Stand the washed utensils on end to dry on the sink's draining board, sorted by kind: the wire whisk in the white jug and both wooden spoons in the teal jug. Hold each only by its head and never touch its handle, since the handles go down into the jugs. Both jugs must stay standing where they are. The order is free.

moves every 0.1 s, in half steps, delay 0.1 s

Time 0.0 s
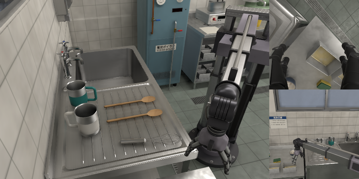C535 R563662370500600500585499447126t518426647i518574647m482574647r482426647e575600392

hold
R496500506495502502500t500506500i500494500m500494500r500506500
R489498516486504508500t500512500i500489500m500489500r500511500
R484496529477508512500t500511500i500489500m500489500r500511500
R481490535472510515500t500509499i500490499m500490499r500510499
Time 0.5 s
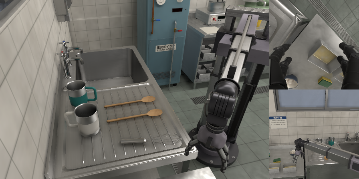C535 R561662373495599491583499444111t518437647i518563647m482563647r482437647e577600400

R476486539469512518500t500506500i500489500m500489500r500511500
R474482545467512519500t500505500i500489500m500489500r500511500
R475478551469512518500t500505500i500488500m500488500r500512500
R471474559468514517500t500507500i500489500m500489500r500511500
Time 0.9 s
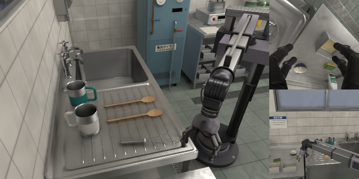C535 R556658380482594471579496438093t518444647i518552647m482552647r482448647e580600416

R469470568470518516500t500508500i500489500m500489500r500511500
R465468584471520513500t500508500i500488500m500488500r500512500
R465472594475520509500t500508500i500488500m500488500r500512500
R465480599483522506500t500509500i500495500m500495500r500505500
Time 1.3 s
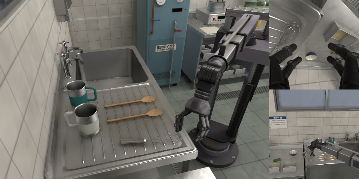C535 R547651399467582454569488429066t518454647i518536647m482536647r482464647e583600447

R467486602487522501500t500509500i500495500m500495500r500505500
R469492602490522498500t500511500
R468496604494522496500t500504500i500492499m500492499r500508499
R469500602496522495500t500514497i500476493m500476493r500524493
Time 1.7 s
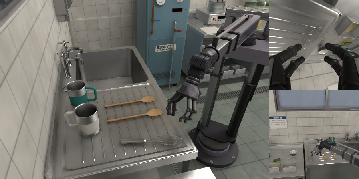C535 R540649421460579453557481420049t518466647i518531647m482531647r482469647e582600468

R470504603497522493500t500503500i500500499m500500499r500500499
R471506603500522489500i500507501m500507501r500493501
R471510603501522488500i500512503m500512503r500488503
R474514599503520488500
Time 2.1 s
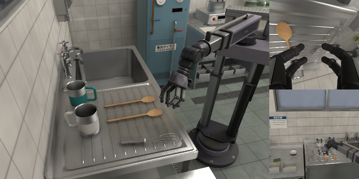C535 R534650444459581459541477412044t518469647i518529646m482529646r482471646e578600485

R477516591503518488500
R479514581506516489500
R487510554505512491500
R495504522
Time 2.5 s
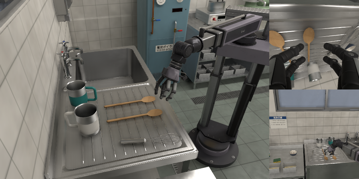C535 R530653459461585465530476408046t518469647i518530646m482530646r482470646e574600495

hold
hold
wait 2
R499502498
R499510498e500512500
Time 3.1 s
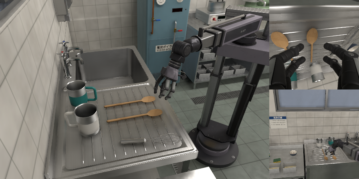C535 R529653461461586466528476407046t518469647i518530646m482530646r482470646e573600496

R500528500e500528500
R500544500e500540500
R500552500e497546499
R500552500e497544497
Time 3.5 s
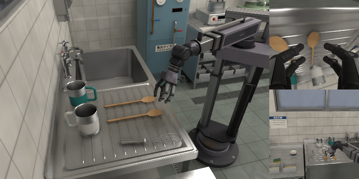C535 R529661461462586467528477407046t518469647i518530646m482530646r482470646e573608496

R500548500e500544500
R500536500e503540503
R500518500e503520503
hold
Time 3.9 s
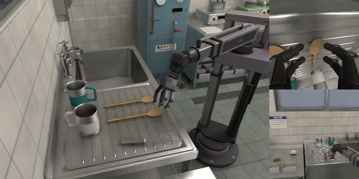C535 R529669461461586466528476407046t518469647i518530646m482530646r482470646e573616496

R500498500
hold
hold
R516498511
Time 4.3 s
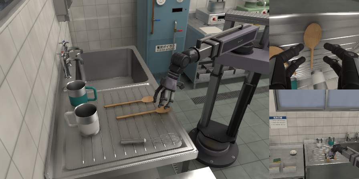C535 R529669461461586466528476407046t518469647i518530646m482530646r482470646e573616496

R532498518
R539500524498500501500
R539500524
R527500516
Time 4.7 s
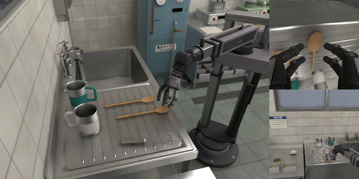C535 R537668465461585466529476407046t518469647i518530646m482530646r482470646e581616501

R511500506
hold
hold
R493510494505500491500
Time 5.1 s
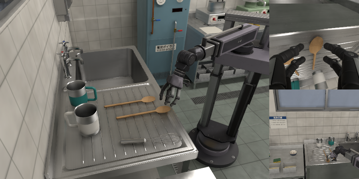C535 R538668466461586466528476407046t518469647i518530646m482530646r482470646e582616502

R484522489512500482500
R478526486515500476500
R481526487519500474500
R485522487521500473500
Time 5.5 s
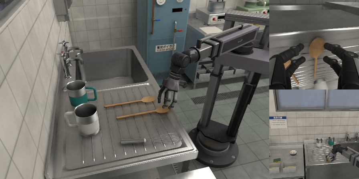C535 R535673464473593473526480405046t518469647i518530646m482530646r482470646e574616496

R485520487521500473500
R486516489519500474500
R487514486515500476500
R489510485511500480500
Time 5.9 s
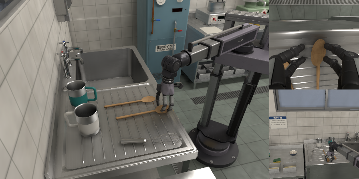C535 R534676464493599490523492403044t518472645i518531646m482531646r482470646e560615485

R492506488505500487500t500497503
R494504492500500496500t499497503
R496502495496500500500
hold
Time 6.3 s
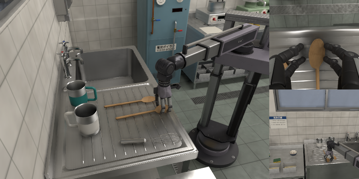C535 R533677462502600498522497403046t519469646i518531646m482531646r482470646e552616478

hold
Rt499504501i500495500m500495500r500505500
hold
Rt499504500i500495500r500505500
Rt499505500i500495500m500495500r500505500
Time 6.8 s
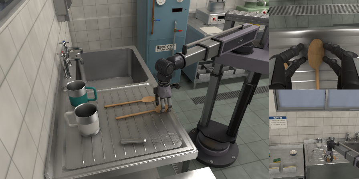C535 R533677463503600498522497402041t519470646i518527646m482527646r482473646e551616478

Ri500495500m500495500r500505500
Ri500495500r500505500
Ri500495500m500495500r500505500
Ri500496500m500495500r500505500
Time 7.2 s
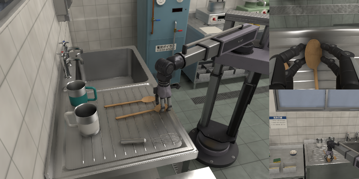C535 R533677463503600498522497403035t519471646i518521646m482523646r482479646e551616479

Ri500495500m500495500r500505500
Rt500499500i500495500m500495500r500505500
Ri500495500m500495500r500505500
Ri500495500m500499500r500505500
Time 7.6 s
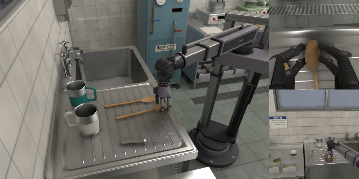C535 R533677463503600498522497403030t519471646i518517646m482518647r482483647e551616479

Rt499499501i500496500m500501500r500505500
Ri500499500m500498499r500502499
Rt499512498i500483492m500480492r500518491
Rt499525493i500468481m500465481r500532480
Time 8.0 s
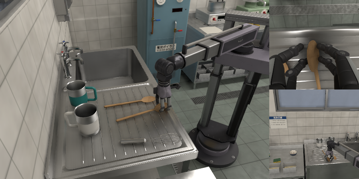C535 R533677462503600497522496403028t519469646i518513646m482516646r482488646e551616479

Rt499533487i500462472m500460472r500538472
Rt500521490i500472479m500464474r500536474
Rt500515492m500464474
hold
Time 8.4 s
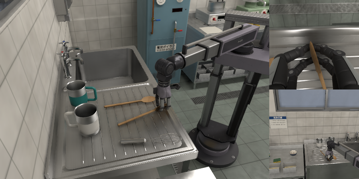C535 R533677462502600495522495403000t518486642i518500640m482508644r482493643e552616479

R500498500494500501500t500514493
R500496500483500501500
R500494500472500501500
R499488498467500499500
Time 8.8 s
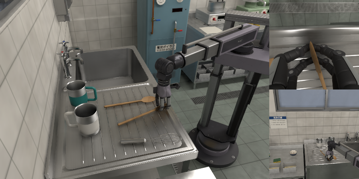C535 R533677462501599490522490403000t518486642i518500640m482508644r482493643e552616482

R500482496465498500500
R499478494463498501500
R499472494463500501500
R500468491462500499500
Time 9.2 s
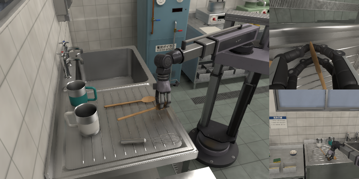C535 R533673460501594465523465409000t518486642i518500640m482508644r482493643e553616495

R500466491463500501500
R500466491468500501500
R499472492476502500500
hold
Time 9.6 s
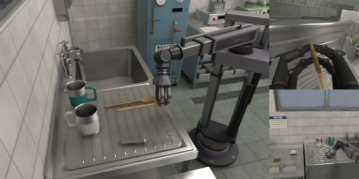C535 R533665457501580440523441422000t518486642i518500640m482508644r482493643e554616506

R499496498498500501500
R500498500
hold
R496494500495502498500
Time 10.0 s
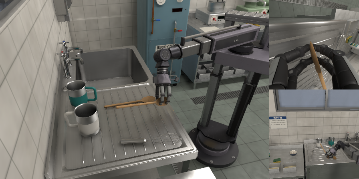C535 R532664457501579438523440424000t518486642i518500640m482508644r482493643e554615506

R486484498487508490500
R475474498480514485500
R468466497477516482500
R463460497474518481500
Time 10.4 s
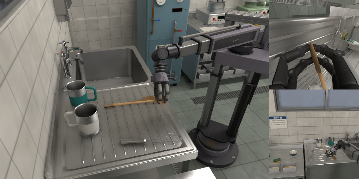C535 R529660456502571430512430429000t518486642i518500640m482508644r482493643e549616511

R462458497472518482500m500464473
R460454498472518482500
R458452499471518480500
R454452501471518480500
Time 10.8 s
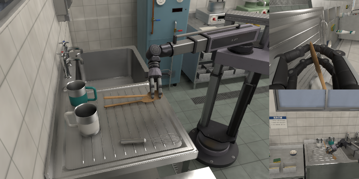C535 R520650455501555417492417445000t518486642i518500640m482508644r482493643e541616516

R455452503474518481500
R453450503473518479500
R450448505471518480500
R446448507472516482500
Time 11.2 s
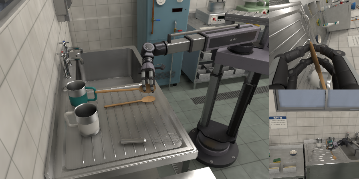C535 R509639456496538407472411465000t518486642i518500640m482508644r482493643e534616521

R447448508471516480500
R442448513471516478500t500514494i500473479
R440450514473516479500
R441450515473516479500
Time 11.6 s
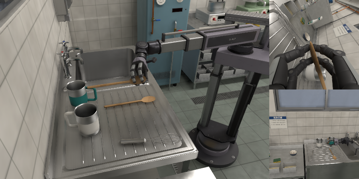C535 R499629457490521403457411485000t518486642i518500640m482508644r482493643e529616524

R439452516473516479500
R439454516475514478500
R437460517475514478500
R438462519476514476500
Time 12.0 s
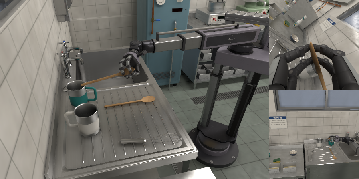C535 R485619461482505402443418507000t518486642i518500640m482508644r482493643e521616528

R440468518479514477500
R441472515480512476500
R443476515481512478500
R446480516483512477500
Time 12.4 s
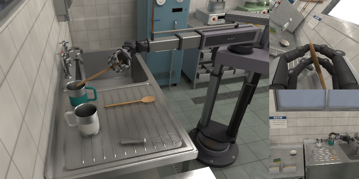C535 R470611465471492405429435527000t518486642i518500640m482508644r482493643e512616530

R448484517483510477500
R448486517485510476500
R449490514485510476500
R451494513488510477500m500463472
